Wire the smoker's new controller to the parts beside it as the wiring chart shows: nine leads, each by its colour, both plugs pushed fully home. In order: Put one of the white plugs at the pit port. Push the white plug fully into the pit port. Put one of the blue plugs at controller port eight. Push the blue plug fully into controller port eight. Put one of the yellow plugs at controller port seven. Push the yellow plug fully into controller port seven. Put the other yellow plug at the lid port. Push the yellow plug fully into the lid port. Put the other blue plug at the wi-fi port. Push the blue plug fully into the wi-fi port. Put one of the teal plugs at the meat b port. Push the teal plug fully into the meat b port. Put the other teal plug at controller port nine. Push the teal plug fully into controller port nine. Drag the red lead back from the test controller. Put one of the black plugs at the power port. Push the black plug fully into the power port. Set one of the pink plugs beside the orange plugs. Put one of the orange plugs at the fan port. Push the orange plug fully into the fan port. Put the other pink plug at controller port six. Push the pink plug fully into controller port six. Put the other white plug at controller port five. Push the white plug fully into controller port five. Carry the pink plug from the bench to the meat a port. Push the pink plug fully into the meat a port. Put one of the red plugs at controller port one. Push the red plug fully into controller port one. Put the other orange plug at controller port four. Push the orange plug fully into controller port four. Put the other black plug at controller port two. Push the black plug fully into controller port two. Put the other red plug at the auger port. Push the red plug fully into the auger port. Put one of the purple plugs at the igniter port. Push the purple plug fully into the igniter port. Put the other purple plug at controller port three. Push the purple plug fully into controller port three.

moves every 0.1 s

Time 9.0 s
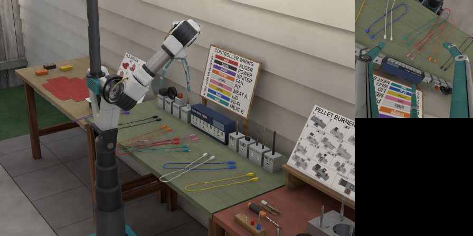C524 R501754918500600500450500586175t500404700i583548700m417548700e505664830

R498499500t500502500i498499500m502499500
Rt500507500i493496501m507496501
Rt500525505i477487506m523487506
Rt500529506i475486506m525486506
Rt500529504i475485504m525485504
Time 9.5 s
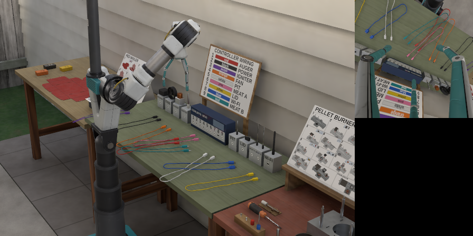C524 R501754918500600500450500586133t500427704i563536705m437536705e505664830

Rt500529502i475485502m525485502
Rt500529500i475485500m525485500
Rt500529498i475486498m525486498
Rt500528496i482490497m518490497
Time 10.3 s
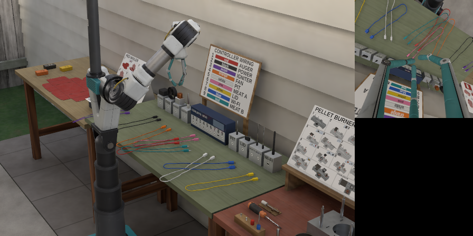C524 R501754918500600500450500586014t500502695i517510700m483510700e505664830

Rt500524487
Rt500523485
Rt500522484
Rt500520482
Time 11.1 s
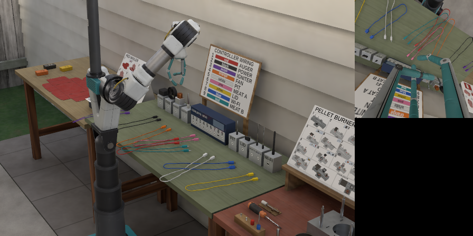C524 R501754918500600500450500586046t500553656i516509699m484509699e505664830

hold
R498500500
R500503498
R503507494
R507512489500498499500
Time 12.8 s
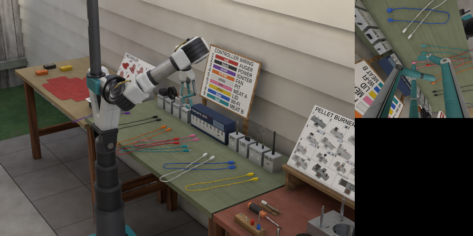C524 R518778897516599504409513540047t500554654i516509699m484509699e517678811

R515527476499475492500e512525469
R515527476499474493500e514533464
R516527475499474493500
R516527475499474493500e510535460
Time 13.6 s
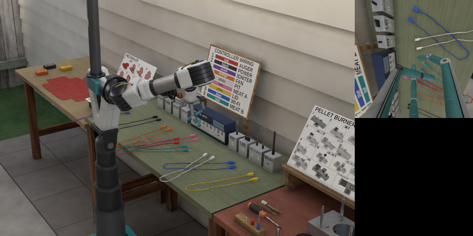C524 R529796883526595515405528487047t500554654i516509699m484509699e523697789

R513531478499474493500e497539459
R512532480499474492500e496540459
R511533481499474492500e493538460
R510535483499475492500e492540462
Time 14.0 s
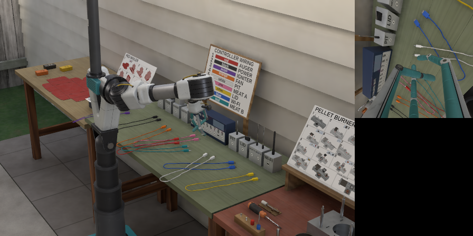C524 R534806876528594521415535461047t500554654i516509699m484509699e523708778

R509536484499475493500
R509537486500475493500e488538466
R509537487500475493500e488533472
R509538490500480494500e491530479
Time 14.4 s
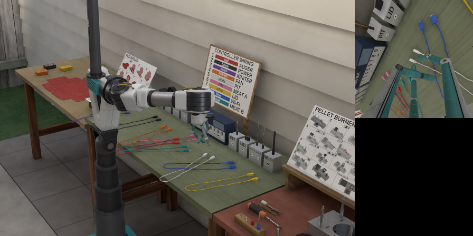C524 R537817872528592529431540440047t500554654i516509699m484509699e520720769

R509537493500485495500e495521488
R508533498
R507528501
R505520504
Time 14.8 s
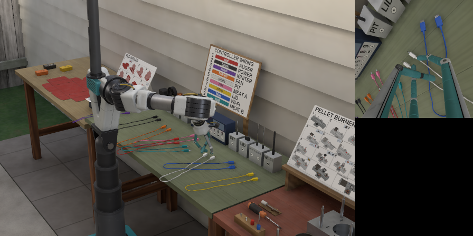C524 R540828871528591532441542431047t500554654i516509699m484509699e520725767

R504514504
hold
R500503502
hold
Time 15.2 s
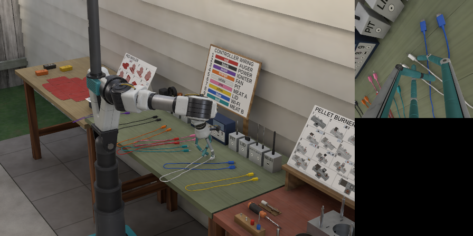C524 R541832872528591532441543431047t500554654i516509699m484509699e521726769

hold
hold
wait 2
R502502508
R506506515499501500500
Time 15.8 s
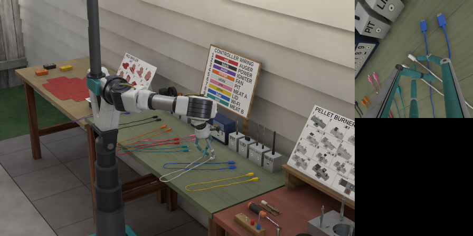C524 R542833873528590532441543431047t500554654i516509699m484509699e521726770

R507513518
R506518516
R503518510500501500500
R501514505
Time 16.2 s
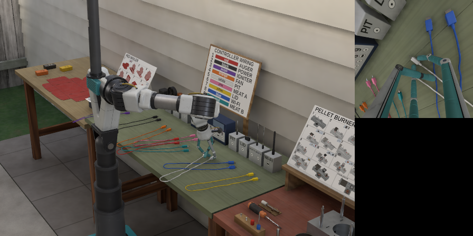C524 R544838877528591531440542431047t500554654i516509699m484509699e525728777

hold
R499503501
hold
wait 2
Ri495497501m505497501
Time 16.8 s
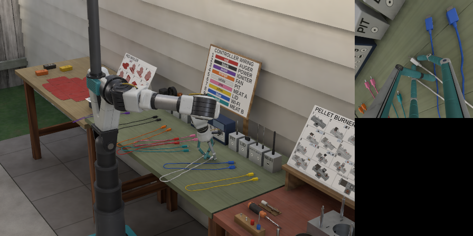C524 R544840877528591532440542432047t500554654i516509699m484509699e526729778

hold
Ri494497501m506497501
Ri493497499m507497499
Ri491496499m509496499
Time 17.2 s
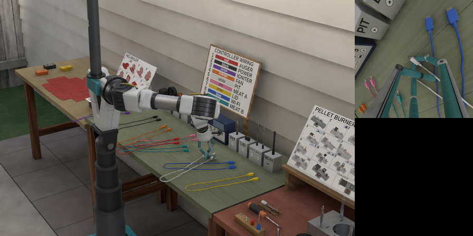C524 R544840877528591531440542432039t500554654i511506701m489506701e526729778

Ri490496498m510496498
Ri488497497m512497497
Ri485498495m515498495
Ri484500495m516500495
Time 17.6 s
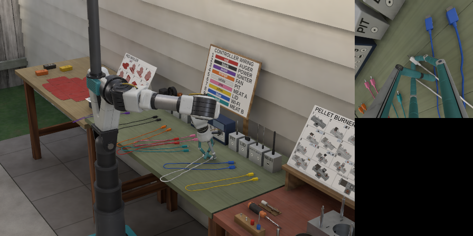C524 R544840877528591531440542432037t500554654i510504701m490504701e526729778

Ri484501495m516501495
hold
hold
R501495503500501500500
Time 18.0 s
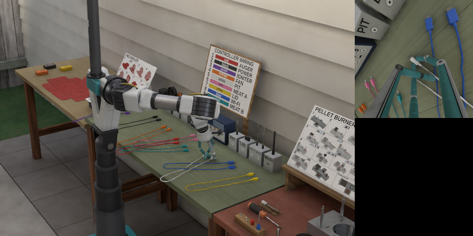C524 R544840877528591532440542432038t500554654i510506701m490506701e526729778

R505491507500503500500
R511485514500506500500e505493512
R516482520500508500500e508491520
R520482525500509500500
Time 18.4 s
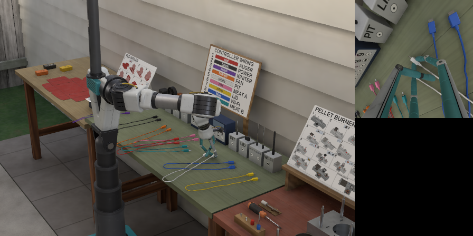C524 R547836880529591530437542435038t500554654i510506701m490506701e527727781

R522484528500510499500
R524487530500510499500
R525490530500510499500
R526492530500510500500
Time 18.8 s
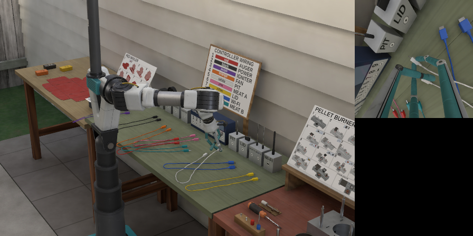C524 R555832889533591527431542442038t500554654i510506701m490506701e530726791

R525494528500510500500e508499532
R521496523500508500500
R516498518
hold
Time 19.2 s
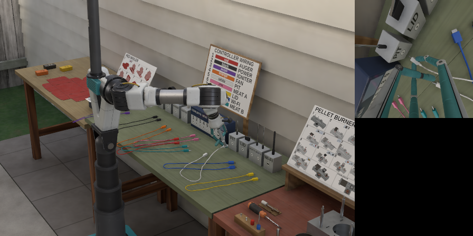C524 R563831896534591523425542448038t500554654i510506701m490506701e533725800

R504499505501501499500
hold
hold
hold
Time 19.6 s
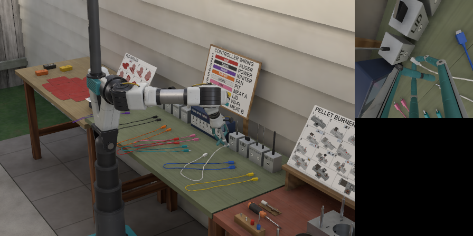C524 R564831898535591524425543449038t500554654i510506701m490506701e533726801

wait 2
R500498501
R502497502500501499500
R504497504
R505498505
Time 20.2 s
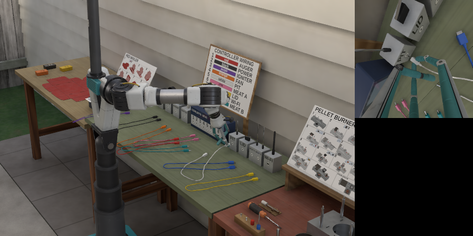C524 R565831898536590524425543450038t500554654i510506701m490506701e533725801

R506498506
R507498506
R508497507
R508497507
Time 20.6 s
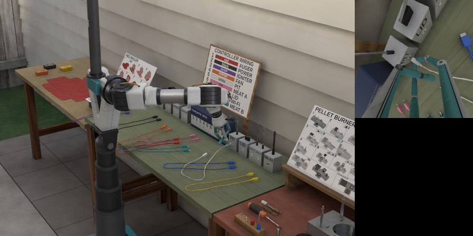C524 R567831900536590524425543450041t500554654i510509702m490509702e533726803

R508497507
R507497506
hold
hold
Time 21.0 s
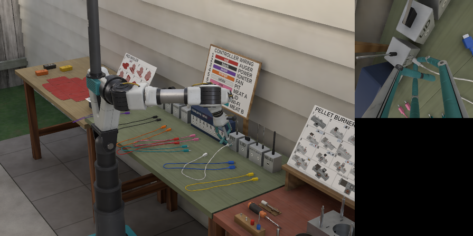C524 R569830901536590523425543450043t500554654i510511702m490512702e533726804

R501499501
R499499500
hold
R499499500
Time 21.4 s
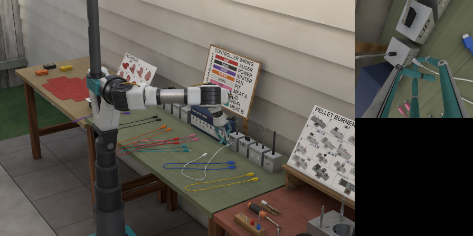C524 R569831901536590524425543450042t500554654i510510702m490511702e533726804

hold
hold
Ri505503500m495503500
Ri507504500m493504500
hold
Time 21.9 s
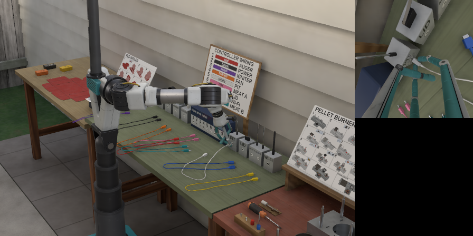C524 R569831901536590524425543450049t500554654i515513702m485513702e533726804

Ri504502500m496502500
Ri501498499m499498499
Ri500497499m500497499
Ri500497499m500497499
Ri500498499m500498499
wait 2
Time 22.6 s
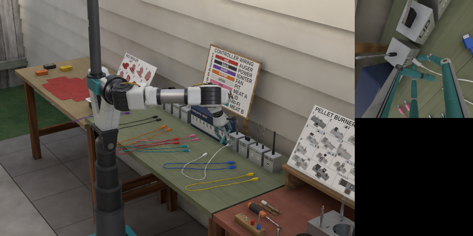C524 R569831901536590524425543450049t500554654i517510700m483510700e533726804

R492500497
R487501493500499500500
R484502490
R486503491500499501500e498498491
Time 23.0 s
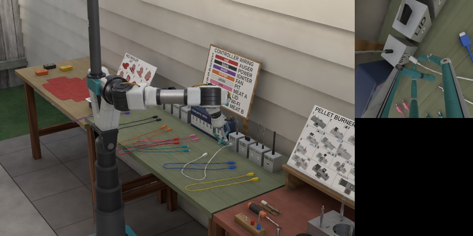C524 R566831899536590524425543449049t500554654i517510700m483510700e533726802

R490502494e499499494
R494501497
hold
hold
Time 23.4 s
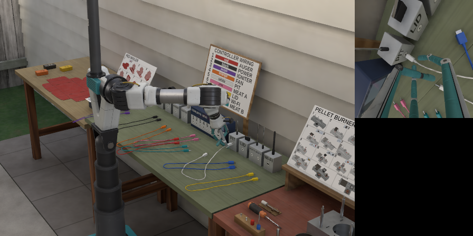C524 R564832897535591524425543449049t500554654i517510700m483510700e533726801

hold
hold
Ri486492498m514491498
hold
Rm511493498
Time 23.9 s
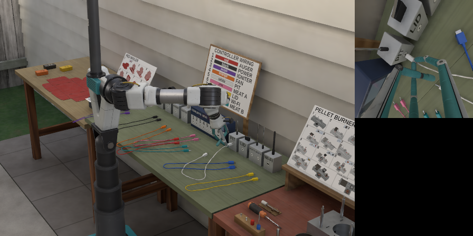C524 R564832897535591524425542449034t500554654i508504699m492504699e533726801

Ri493496498m507496498
Ri489494496m512495496
Ri485492495m516493495
Ri482491493m519492493
Ri478491491m522492491
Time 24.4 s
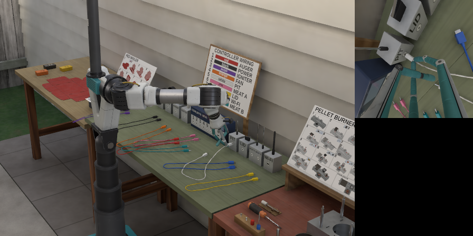C524 R564832897535591524425542449032t500554654i507502699m494502699e533726801

Ri476491489m524492489
hold
hold
Ri495502498m503502499
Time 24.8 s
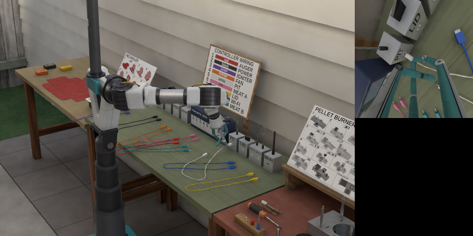C524 R563832897535591524425542449030t500554654i506500699m495501699e533726801

R502498502i493503497m505503498
R503498504i491504496m506503497
R504498505i489502495m509501496
R505497506i487498495m511497496
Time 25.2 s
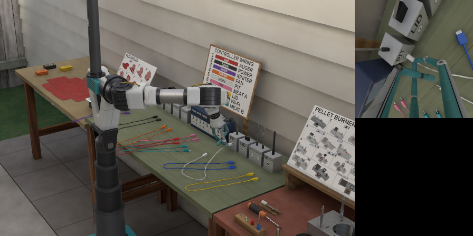C524 R565832898535591524425542449034t500554654i505506698m494506698e533726801

R506497506i485494495m514493495
R508497507
R508497507
R508498506i495487498m505487498
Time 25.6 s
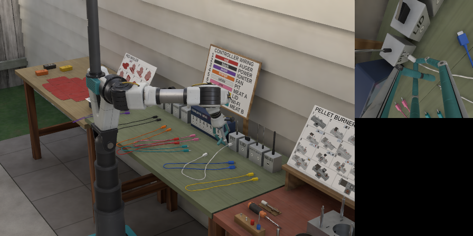C524 R565831898534591524425541449039t500554654i505511699m495510699e533726802

Ri493478496m507478496
R506500505i491474494m509474494
R504500503i489473492m511473492
R501501501i487472489m513472489
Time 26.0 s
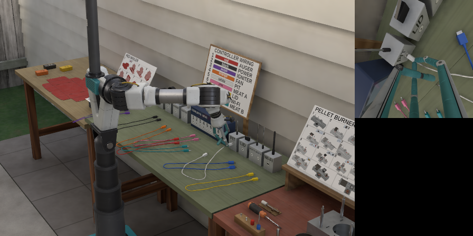C524 R565831898534591523425541449031t500554654i506503699m494503699e533726803

R499502500i486474488m514474488
hold
hold
hold
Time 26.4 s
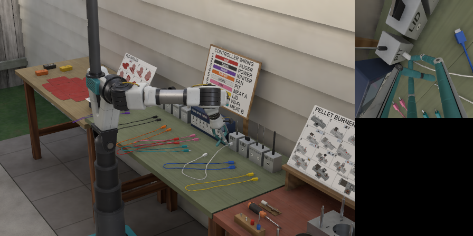C524 R563833897534591523425541449036t500554654i506492697m494492697e533726801

hold
Ri512507502m488507502
Ri514508502m486508502
Ri515507501m485507501
Ri515509501m485509501
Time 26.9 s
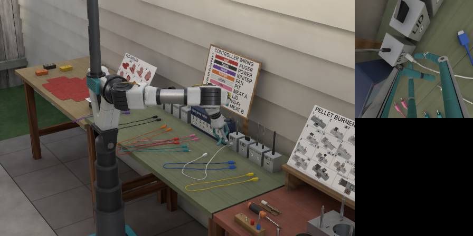C524 R565832898535591524425542449048t500554654i519499698m481499698e533726802

Ri503508501m496508501
Ri497507501m503507501
Ri493504501m507504501
Ri495503500m505503500
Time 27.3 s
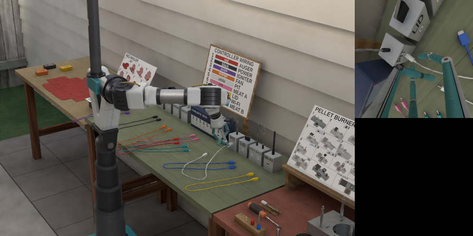C524 R565832898535591524425542449051t500554654i520508699m480508699e533726801

hold
Ri499501500m501501500
hold
hold
R495490498500503500500
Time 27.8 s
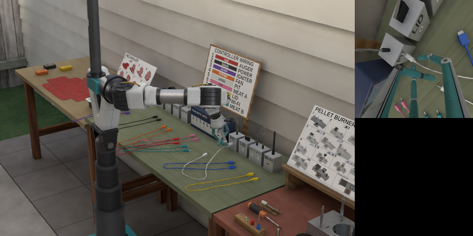C524 R565832898535591524425542449050t500554654i518510700m482510700e533726801

R492481494500506500500
R487472484500513500500
R484470472500518500500e494483480
R483477456500522500500e491485469
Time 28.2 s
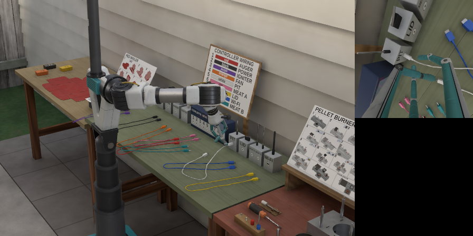C524 R562825892538590520419543460050t500554654i517510700m482510700e532723798

R484486442499523500500
R485497433499524500500
R487506433499524500500
R493515444499524500500
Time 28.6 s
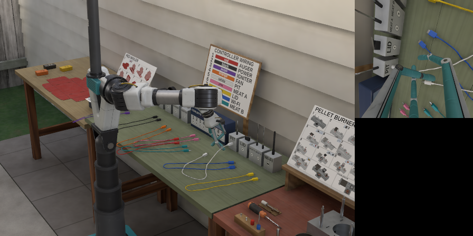C524 R558824872541590510411543481050t500554654i517510700m482510700e528721785

R500522459499523500500
R505523476499518500500
R507520489e503508506
R505513496
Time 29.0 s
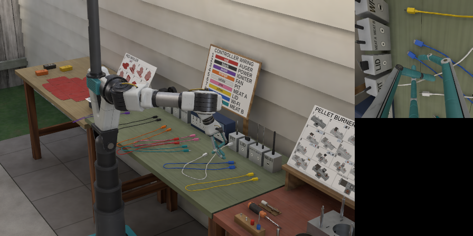C524 R560831863542591501409542498050t500554654i517510700m482510700e527725782

hold
hold
hold
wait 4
R507501502
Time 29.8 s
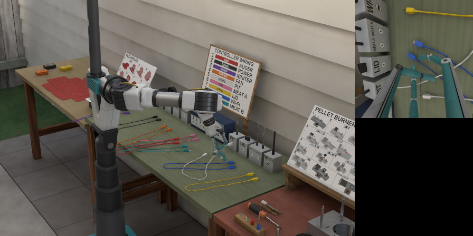C524 R561832863542591501409542498050t500554654i517510700m482510700e528725784

R514505503
R518512503
R515518503
R509518502
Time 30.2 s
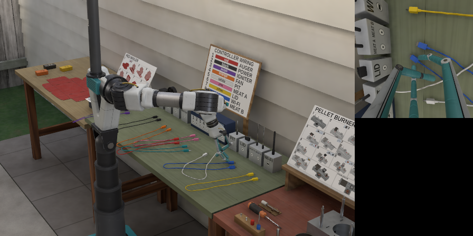C524 R565835864542591501409542498050t500554654i517510700m482510700e529727785

R504514501
R501508501
hold
hold
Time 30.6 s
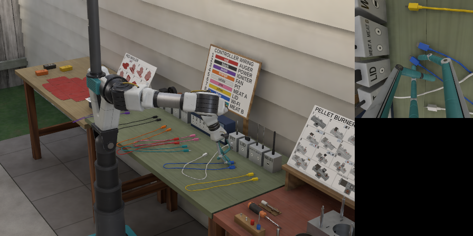C524 R567839864542591501409542498050t500554654i517510700m482510700e529728787

hold
hold
Ri492496500m508496500
hold
Ri492495500m508495500
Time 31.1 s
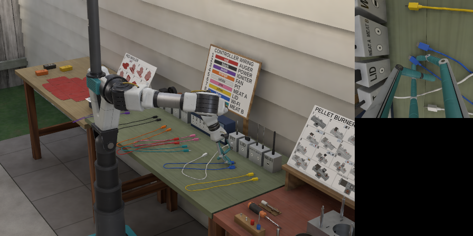C524 R567839864542591501409542498043t500554654i513507700m487507700e529729787

Ri491495499m510495499
Ri489496499m511496499
Ri486497497m514497497
Ri483498495m518498495
Ri481500495m518500495
Ri480502494m519502494
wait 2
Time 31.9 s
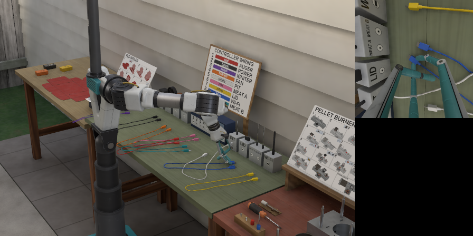C524 R567839864542591501409542498041t500554654i512506702m488506702e529728787

R496491500
R494482500
R491469503500496500500e495486489
R487460507500492500500e494483488
